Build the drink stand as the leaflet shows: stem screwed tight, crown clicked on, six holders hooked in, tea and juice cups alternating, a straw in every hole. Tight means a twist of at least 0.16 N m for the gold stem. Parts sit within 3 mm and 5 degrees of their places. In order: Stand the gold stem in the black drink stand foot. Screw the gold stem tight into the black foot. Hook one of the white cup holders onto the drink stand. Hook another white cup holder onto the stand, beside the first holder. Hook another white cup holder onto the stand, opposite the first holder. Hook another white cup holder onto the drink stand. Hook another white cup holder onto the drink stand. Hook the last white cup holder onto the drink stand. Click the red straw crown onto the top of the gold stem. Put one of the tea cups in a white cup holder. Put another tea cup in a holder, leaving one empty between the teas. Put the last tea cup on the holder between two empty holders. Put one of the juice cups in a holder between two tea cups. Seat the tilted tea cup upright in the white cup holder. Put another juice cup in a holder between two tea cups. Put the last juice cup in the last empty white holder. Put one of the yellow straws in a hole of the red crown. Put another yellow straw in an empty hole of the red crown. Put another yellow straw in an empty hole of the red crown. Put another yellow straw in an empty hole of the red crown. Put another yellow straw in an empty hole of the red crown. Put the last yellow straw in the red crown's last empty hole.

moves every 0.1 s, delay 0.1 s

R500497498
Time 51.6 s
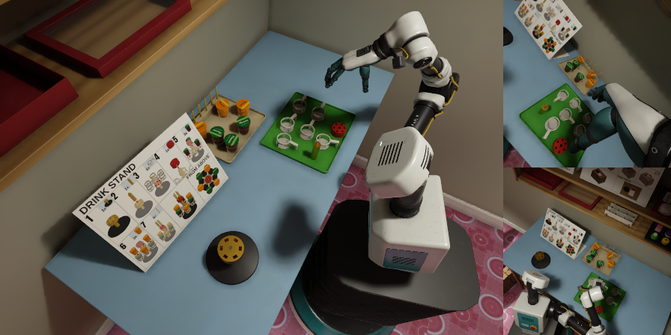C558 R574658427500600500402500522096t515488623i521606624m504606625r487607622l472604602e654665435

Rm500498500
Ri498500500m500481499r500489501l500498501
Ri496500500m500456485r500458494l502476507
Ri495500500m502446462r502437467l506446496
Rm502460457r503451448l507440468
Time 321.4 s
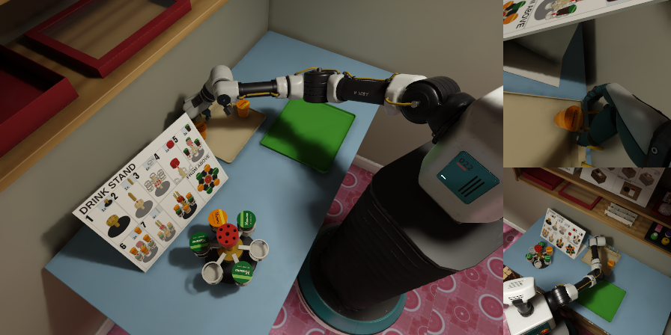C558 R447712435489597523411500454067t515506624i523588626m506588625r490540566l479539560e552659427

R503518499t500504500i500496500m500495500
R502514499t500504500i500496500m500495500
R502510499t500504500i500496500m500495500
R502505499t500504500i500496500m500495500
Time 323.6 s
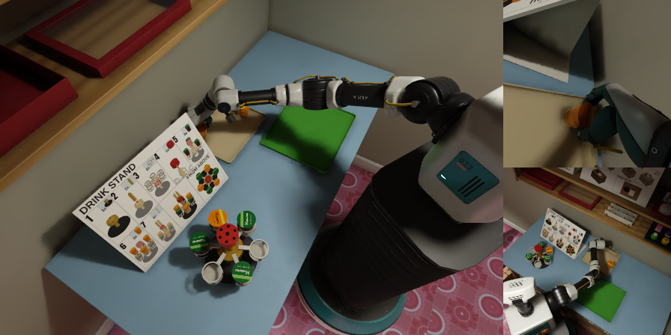C558 R447720435488597523411500454045t515514624i524575625m506574625r490541558l479541553e552663423

R503460497500502501500
R505453494500505500500
R508448489500511500500t500515498r500501499
R511449485499516500500
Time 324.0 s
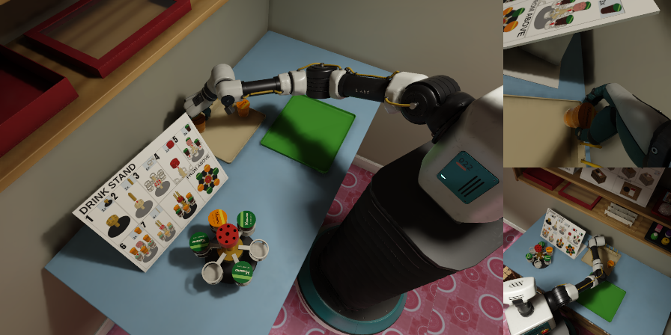C558 R448705434489597524409500458045t515514624i524575625m506574625r490541557l478541551e555656430

R512453481499519500500
R512456480499520500500
R513458479499521500500
R513457480498520500500
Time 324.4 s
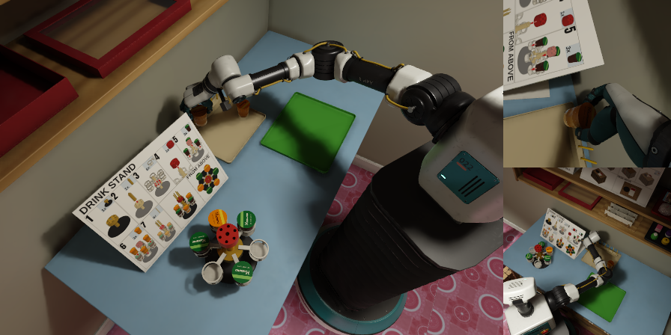C558 R452688427495597525402499483045t515514624i524574625m506574625r490542556l478541551e557643439

R513457480498520500500
R513457480499520500500
R514458473499520499500
R515459466500518499500
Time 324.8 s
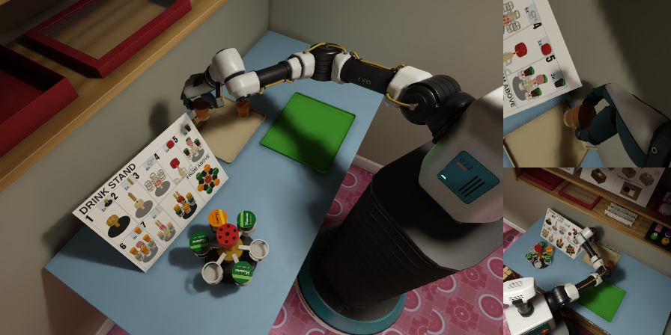C558 R457671420501597524401499510045t515514624i524574625m506574625r490542556l478541551e555643437

R515466455500511499500
R515475449
R514488443501495499500
R512499442502489499500
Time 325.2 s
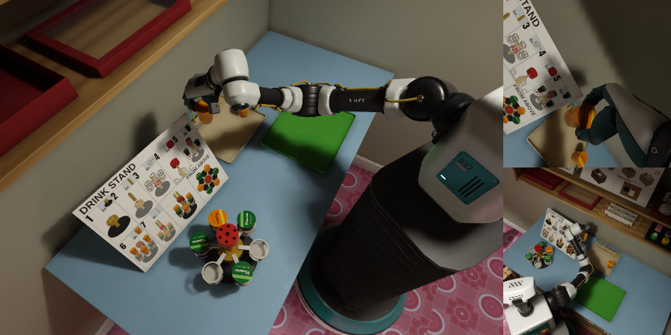C558 R463659402504597523403499524045t515514624i524574625m506574625r490542556l478541551e543661414

R510508443502483499500
R508512445502481499500
R506513445502480499500
R504511444502480500500
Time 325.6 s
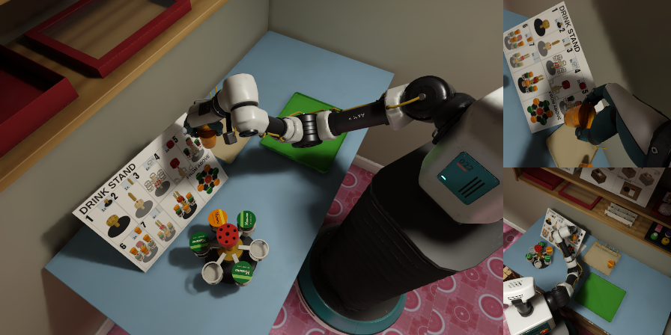C558 R466663380500597526400499501045t515514624i524574625m506574625r490542556l478541551e540672392

R502507443501481500500
R501504442500483500500
R498501442500485500500
R496497442500487500500
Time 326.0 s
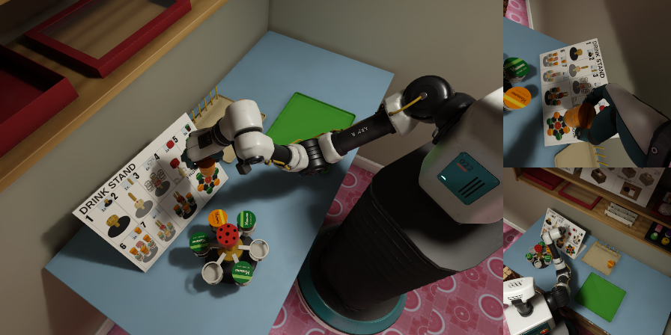C558 R466666358493596527403500476045t515514624i524574625m506574625r490542556l478541551e542677371

R494493443500489500500
R493490443499490500500
R491488445499492500500
R491487447499493500500
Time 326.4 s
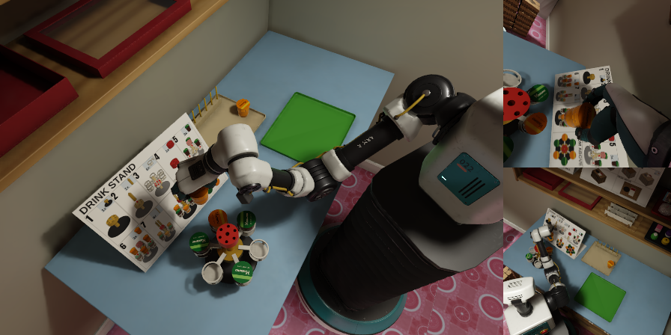C558 R463664335490596525408500462045t515514624i524574625m506574625r490542556l478541551e543673350

R492488454499494500500
R495491464499495500500t502515498r500501500
R498494479
R500496492
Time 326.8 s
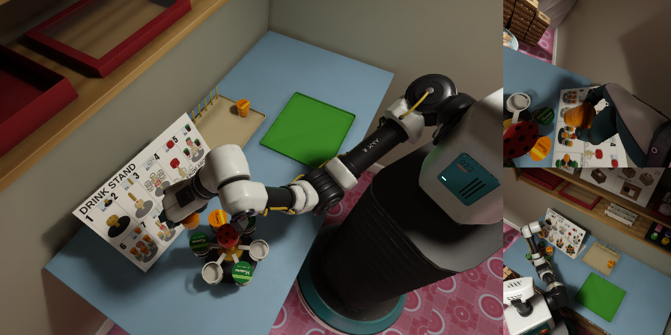C558 R459661318489597523411500455045t515514624i524574625m506574625r490543556l478541551e543665337

R501497499500499501500
hold
R502498500
hold
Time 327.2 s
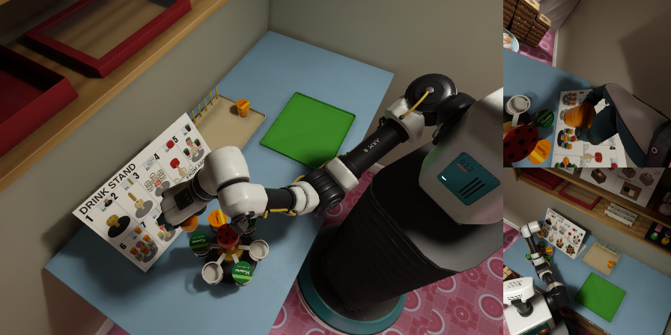C558 R459661317488596523411500454045t516514624i524574625m506574625r490543556l478541551e543664336

B500504500
B501517500
B501533499
B501546499
Rt500515498i499492499 B501550499
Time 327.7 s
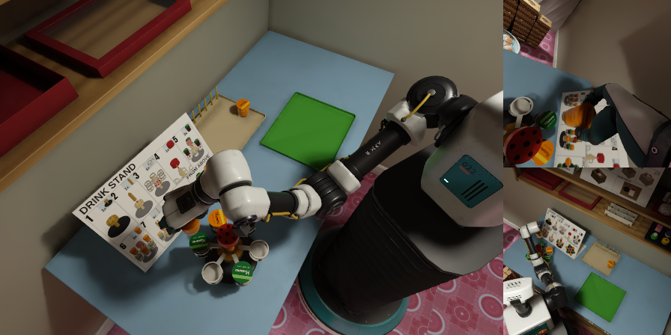C558 R461661314488597523411500454045t516514624i524574625m506574625r490543556l478541551e546664330

B502545499
B501532499
hold
hold
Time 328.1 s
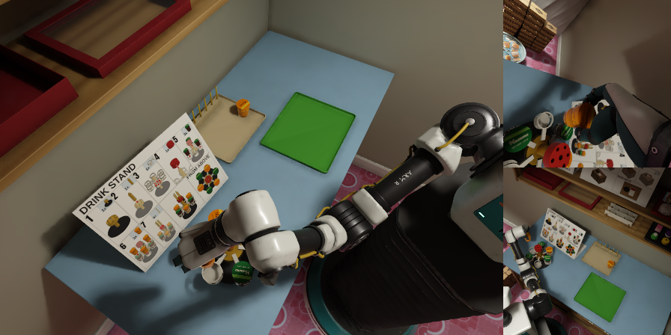C558 R472660294487596524411500454045t516514624i524574626m506574625r490543556l478541551e554664315

hold
hold
hold
hold
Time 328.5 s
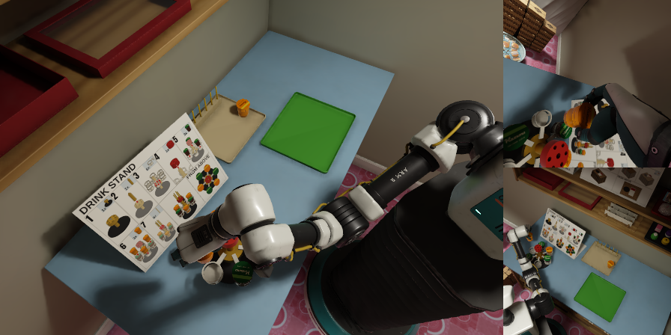C558 R470661298488597523411500454045t515514624i524574626m506574625r490543556l478541551e554664315

hold
hold
hold
hold
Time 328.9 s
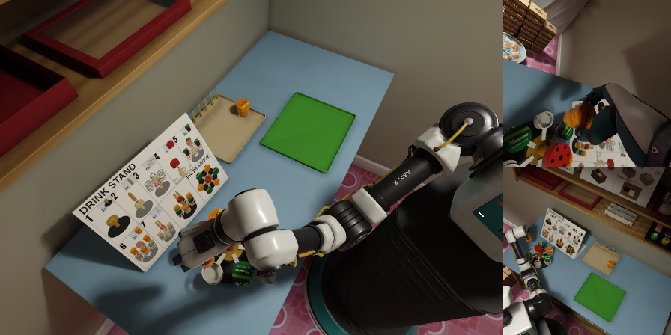C558 R471661296488596523411500454045t515514624i524574626m506574625r490543556l478541551e554664314

hold
R502494499
R501490500
R501491501
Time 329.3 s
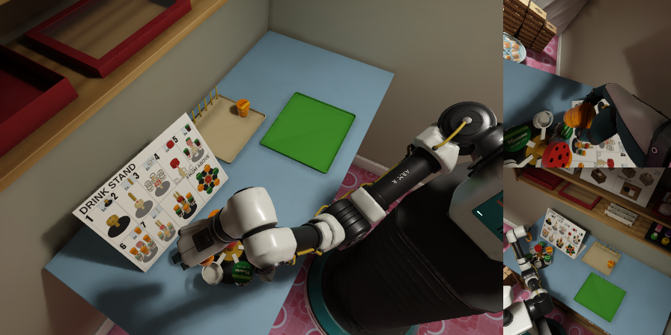C558 R470661296488596523411500454045t515514624i524574626m506574625r490543556l478541551e554664314

hold
hold
hold
R502506500t499515498
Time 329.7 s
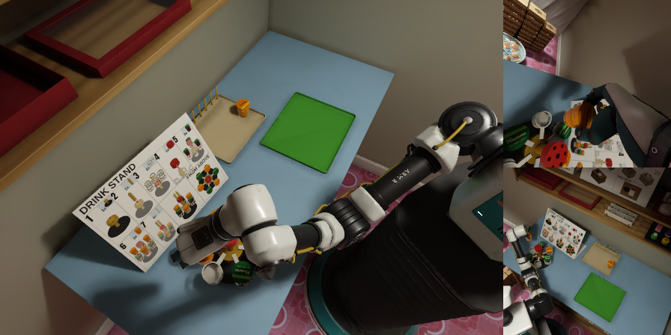C558 R470659297488596523411500454045t515514624i524574626m506574625r490543556l478541551e554663315

R502516500
R502527500500500499500
R501532500
R501538500
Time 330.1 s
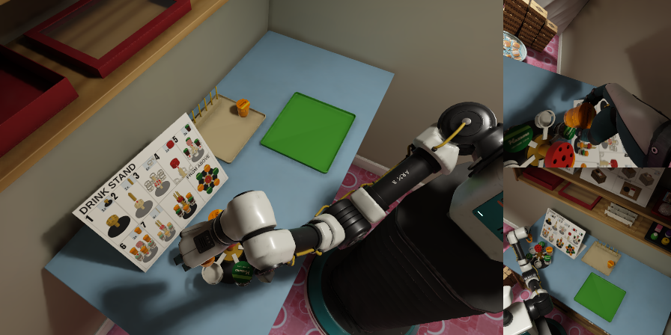C558 R470667297489597523411500454045t514514624i524574626m506574625r490543556l478541551e555667316

R502541499
R502541499
R502538499
R502531500t502515498
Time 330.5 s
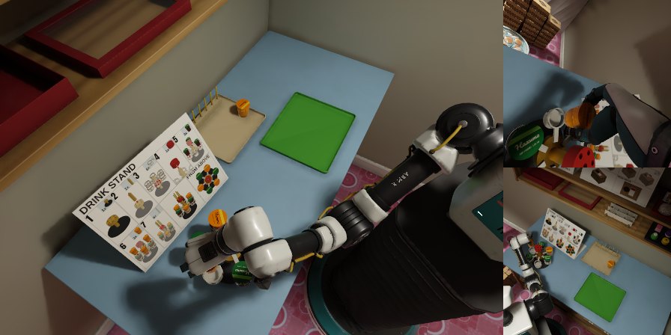C558 R470683297489597523411501454045t514514624i524574626m506574625r490543556l478541551e561675319

R502524500
R501515500
R501508500
R501503500
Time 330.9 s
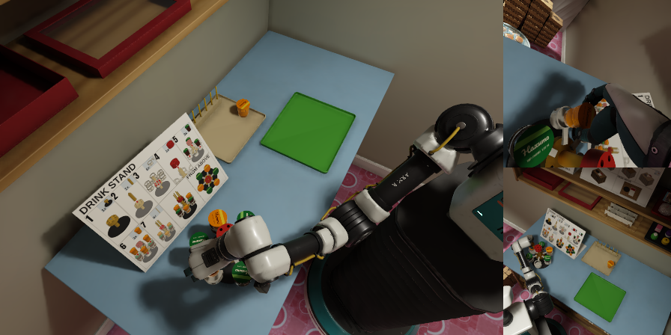C558 R470693297489597523411501454045t515514624i524574626m506574625r490543556l478541551e564679321

hold
hold
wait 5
R501501499501500499500
R500505499502500497500
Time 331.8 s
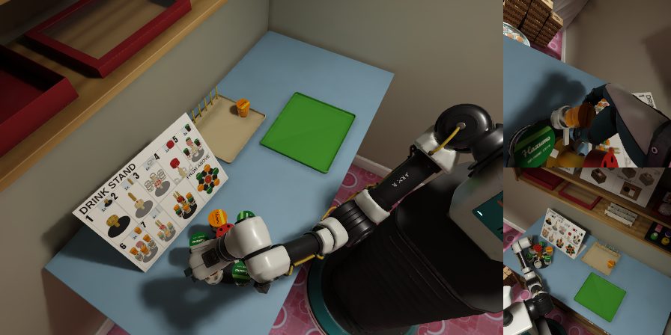C558 R470694297489597523411501454045t515514624i524574626m506574625r490543556l478541551e564679321

R500510498503500496500
R500512498503500497500
R501513498
R501512499
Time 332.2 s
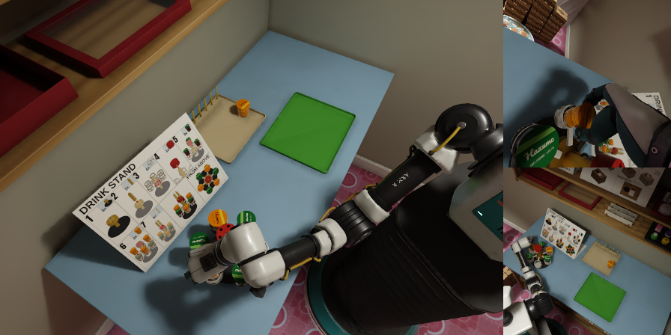C558 R470699296493596527411506454045t515514624i524574626m506574625r490543556l478541551e563678320

R502511499
R502509500
R502506500
R501504500
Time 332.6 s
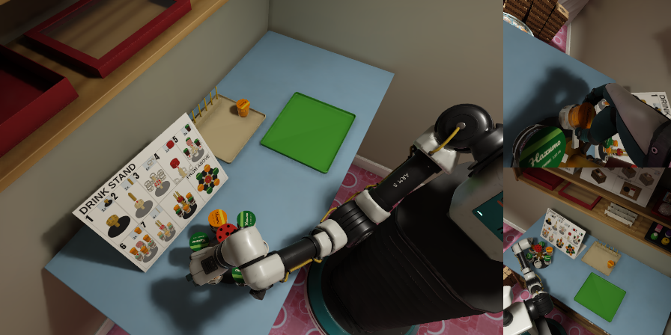C558 R470704296493596527411506454045t515514624i524574626m506574625r490543556l478541551e565679321

hold
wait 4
R502498499
R502496499
hold
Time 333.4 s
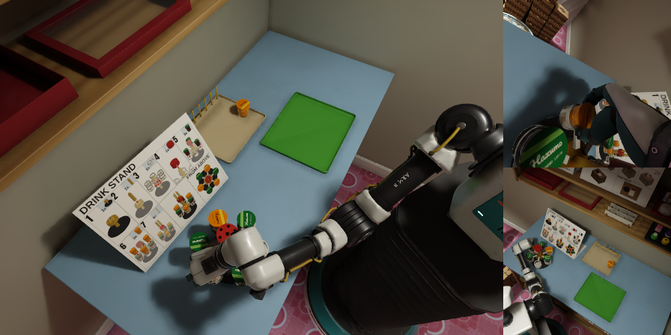C558 R470704296493596527411506454045t515514624i524574626m506574625r490543556l478541551e565680321

hold
R502499500
R502500500
R502500499
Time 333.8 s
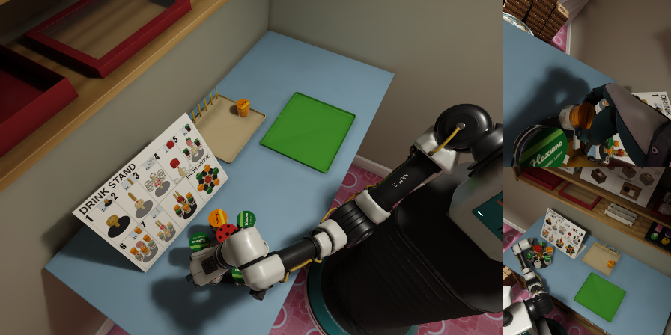C558 R470704296493596527411506454045t515514624i524574626m506574625r490543556l478541551e565680321

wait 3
Rm500494499
hold
hold
R501501500t500508499i499496499m500497499
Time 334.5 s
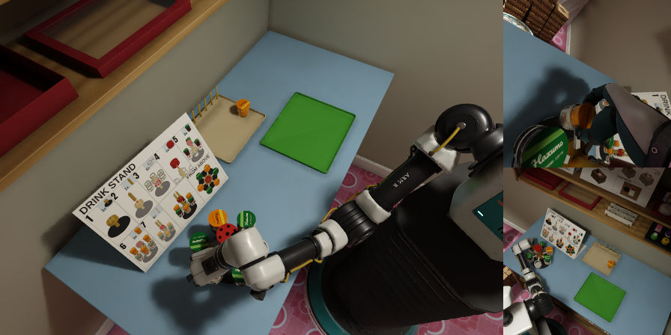C558 R470704296493596527411506454045t515514624i524574626m506574625r490543556l478541551e565680321

Rt500499500i500499500m500499500
Rt500498500i500502500m500502500
R502499500t500497500i500505500m500505500
R502497500t500491500i500514500m500513500r500499502l500499501
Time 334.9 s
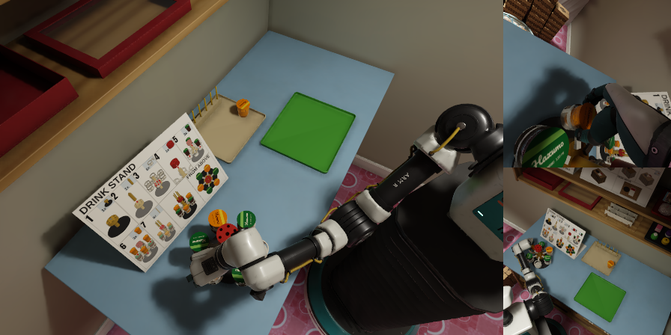C558 R470705296493596527411506454049t515512624i524575626m506575625r490543556l478541551e565680321

R501493500t500489500i500515500m500514500r500498504l500498505
R501486500500500501500t500494500i500510500r500499503
R501476500499500502500r500499506
R497464502l501500502
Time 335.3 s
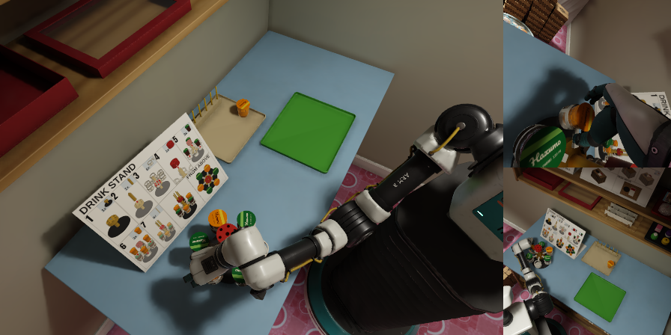C558 R470702296492596527411506454073t515502624i524590626m506590625r490541560l478539555e565680321

R493455504498499501500r500499505
R488450510497497501500r500500502l500500502
R486451518496495501500r500500502l500500502
R491461533495491500500
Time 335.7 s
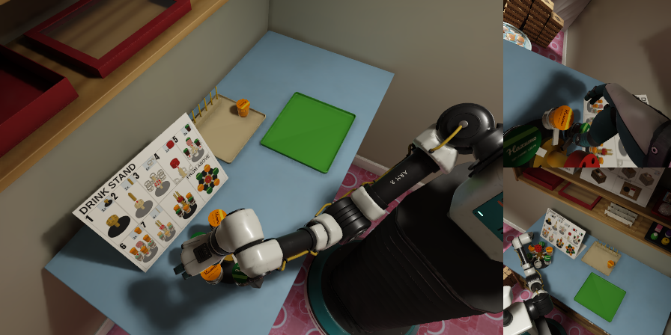C558 R466685299490597523412503452072t515503624i524591626m506590625r490540565l478539557e559675321

R498475547495487499500l500500502
R506491555496484498500
R510500557496483498500
R513507556496483497500l501500500
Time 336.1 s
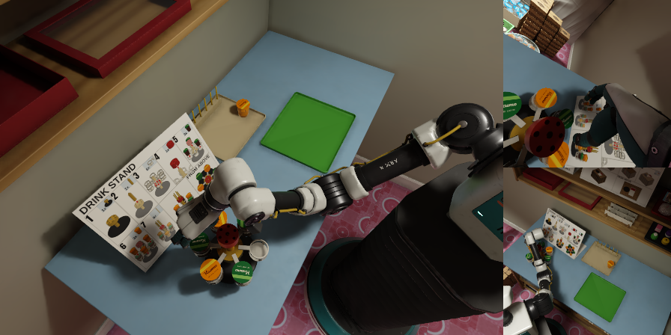C558 R465677317488598515422500437072t515503624i524591626m506590625r490540566l478539560e552673339

R514510556497484496500
R515511555497485496500
R515513555497486496500
R516514554497487496500
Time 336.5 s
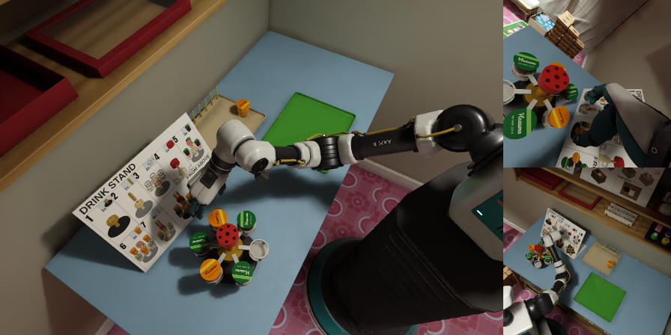C558 R470681339489599509438500422072t515503624i524591626m506590625r490540566l479539559e554673372

R516515554497488496500
R517515553497489496500
R517516553497490495500
R517517552497491495500
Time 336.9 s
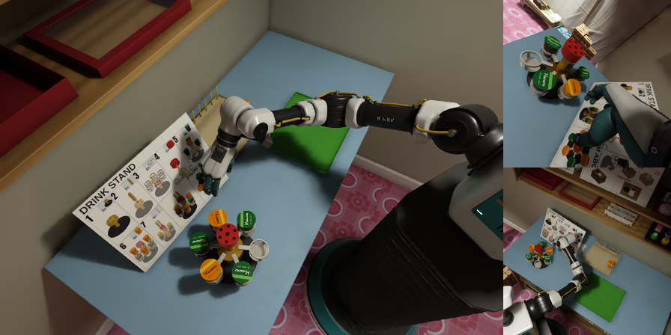C558 R476688360493600504452501412072t515503624i524591626m506590625r490540566l479539559e562659402

R515516549497492496500
R513513543498493496500
R511510534499494497500
R508505519
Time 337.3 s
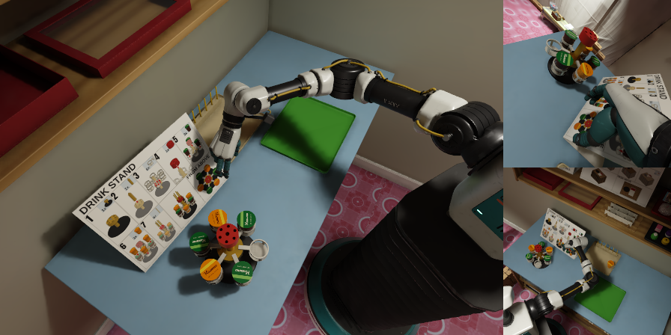C558 R482694379499600501462500408072t515503624i524591626m506590625r490540566l479539559e567642416

R505501507500499499500
hold
hold
hold
hold
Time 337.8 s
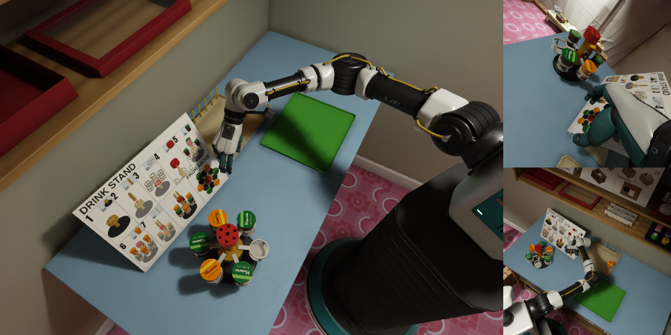C558 R483696382500600500463500407072t515503624i524591626m506590625r490540566l479539559e568639418

hold
B498498500
B494493500
B490488500
B486483500
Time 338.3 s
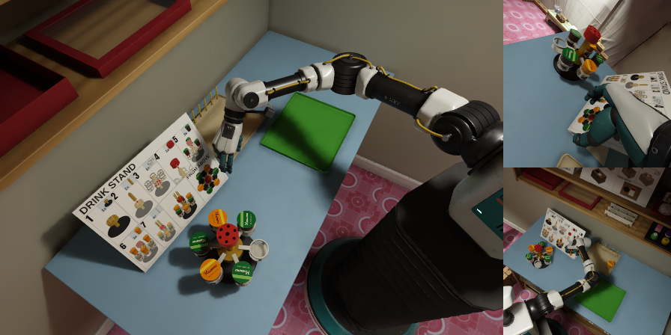C558 R483696383500600501463501407072t515503624i524591626m506590625r490540566l479539559e568639419

B482479501
B479475501
B477471501
B475469500
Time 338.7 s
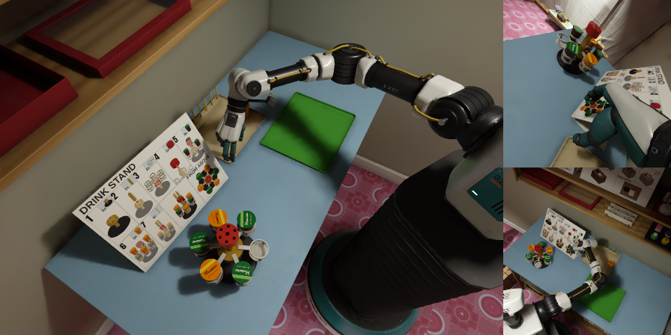C558 R485696396500600500463500407072t515503624i524591626m506590625r490540566l479539559e570639430

B473467500
B472467500
B473467501
B474468501
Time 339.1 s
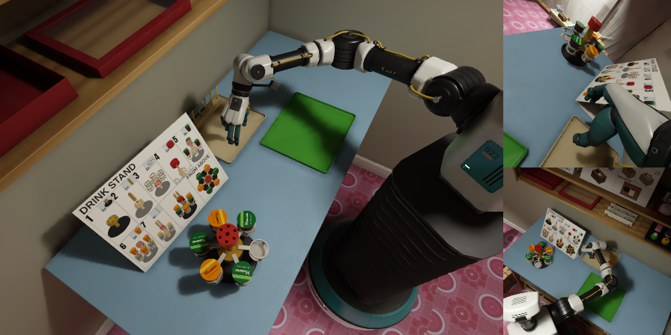C558 R488696413500600500463500407072t515503624i524591626m506590625r490540566l479539559e573639446

B475470501
B477472500
R501498498 B480475500
B483479500
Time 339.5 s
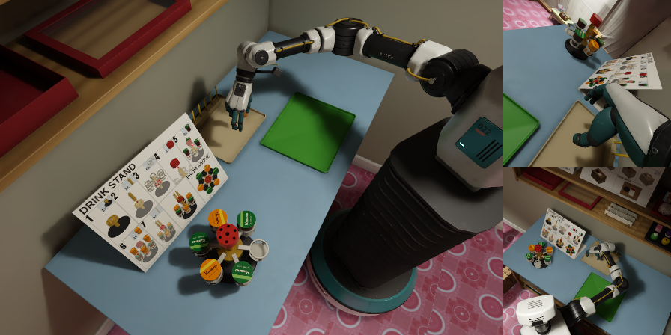C558 R491696428500600500464500407072t515503624i524591626m506590625r490540566l479539559e575639462

B486484501
B491489500
B495494500
hold
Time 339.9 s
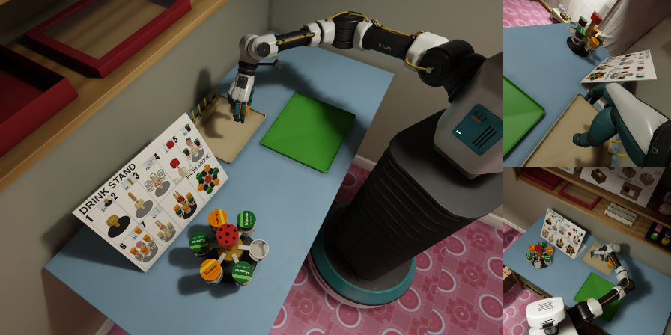C558 R492695436500600500464500407072t515503624i524591626m506590625r490540566l479539559e577639471

hold
hold
hold
hold
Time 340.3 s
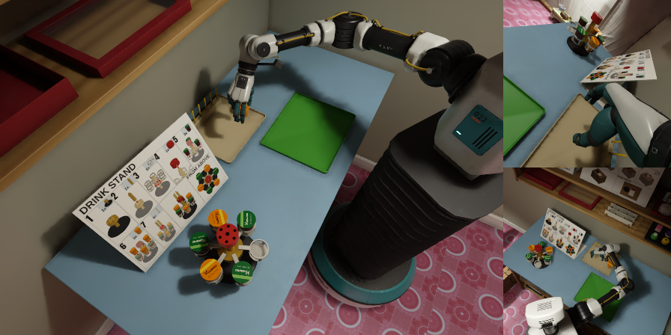C558 R492696435500600500464500407072t515503624i524591626m506590625r490540566l479539559e577639472

hold
hold
hold
R500503509500502500500
R499508521500504500500
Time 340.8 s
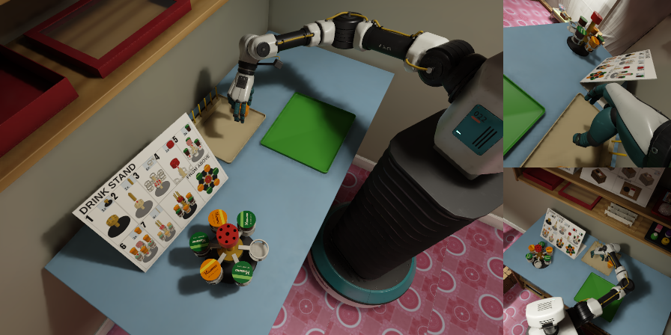C558 R492696436500600500464500407072t515503624i524591626m506590625r490540566l479539559e577639472

R498514535500506500500
R497517542500508500500
R497519545500509500500
R497519545500509500500
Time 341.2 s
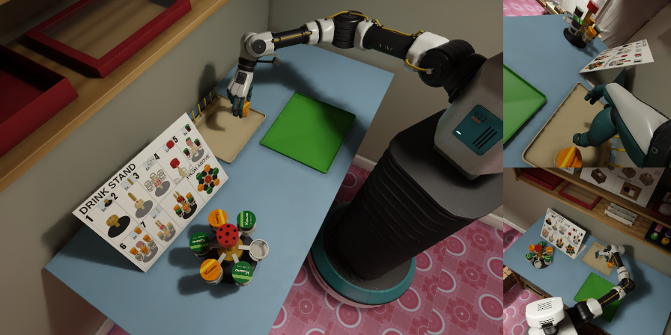C558 R491701448500600500457500410072t515503624i524591626m506590625r490540566l479539559e577639472

R497516539501507500500
R499513531501506500500
R500508519
R501504512500502501500
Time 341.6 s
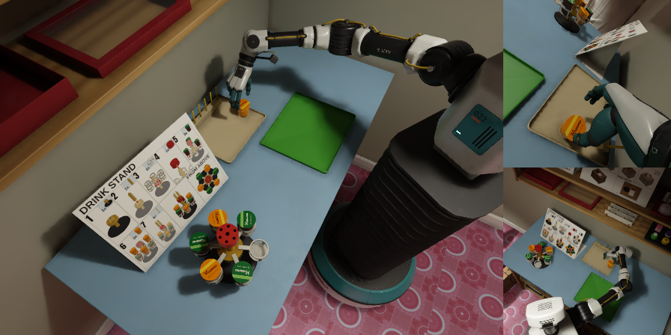C558 R489708464500600500448500415072t515503624i524591626m506590625r490540566l479539559e576645469

R501501504500501500500
hold
hold
hold
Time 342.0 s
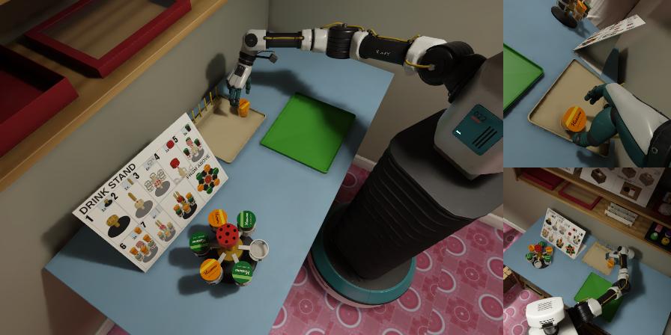C558 R488710467500600500446500416072t515503624i524591626m506590625r490540566l479539559e574647467

hold
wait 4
R503497498
hold
hold
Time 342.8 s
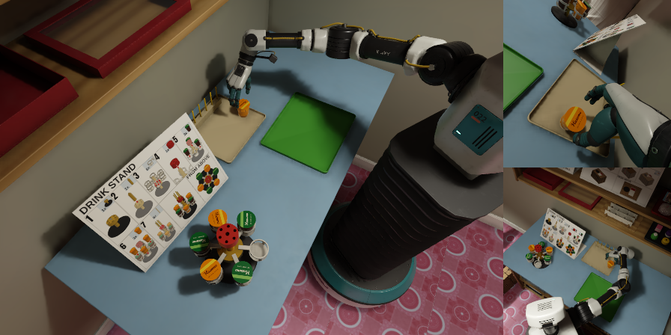C558 R489710467500600500446500416072t515503624i524591626m506590625r490540566l479539559e575647467

hold
R504507498t500506500i500496500m500495500
R505515498
R505520498500500501500t500505500i500496500m500495500
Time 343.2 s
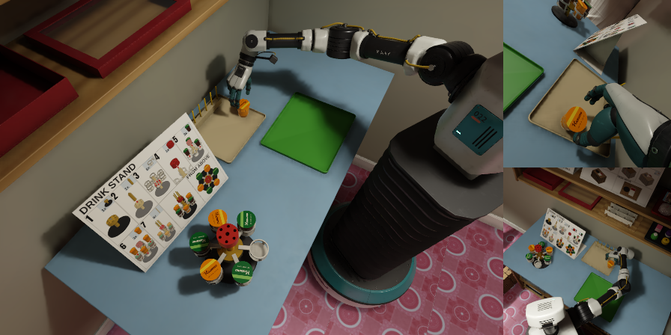C558 R489712467500600500446500416067t515506624i524588626m506588625r490540566l479539559e575647467

R503518498t500505500i500496500m500495500
R503514499t500505500i500496500m500495500
R502510498t500505500i500496500m500495500
R502504499t500504500i500496500m500495500
